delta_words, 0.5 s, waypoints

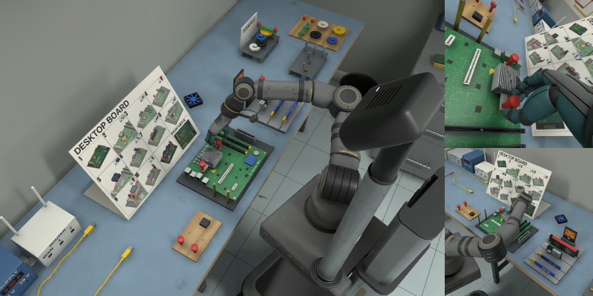R -14 1083 857, 2 100 1, -87 3 -50, 25, tips 13 21 104, 20 58 106, 5 58 105. Base. Camera 1157, 0 79 61, 100 0 0

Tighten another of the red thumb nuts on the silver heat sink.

R left 2 up 2 tipnear 1 ccw 76 tipleft 1t501499500i500499500m500500500 B500500500
